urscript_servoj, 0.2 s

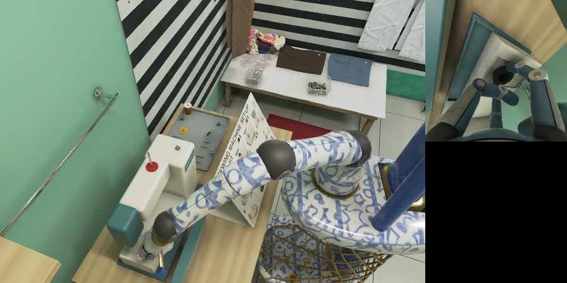R joints -37 59 -11 69 -7 39 49, 639 288 83, 32 -7 -94, 93 -18 33, 42, tips 0 29 102, 26 15 148, -24 15 148. Torso joints 583. Base. Camera 391 650 1102, 9 -63 -77, -99 -13 -1
servoj([-0.6540, 1.0283, -0.1887, 1.2043, -0.1175, 0.6838, 0.8538])
rq_move(179)
set_thumb([0.000, 0.029, 0.102])
set_index([0.026, 0.015, 0.148])
set_middle([-0.024, 0.015, 0.148])
set_torso([0.583])
set_base([0.000, 0.000, 0.0000])

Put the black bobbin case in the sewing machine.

servoj([-0.5950, 1.0634, -0.1322, 1.0990, -0.0851, 0.8017, 0.7905])
rq_move(206)
set_index([0.020, 0.014, 0.146])
set_middle([-0.016, 0.013, 0.145])
set_base([0.000, 0.000, 0.0003])
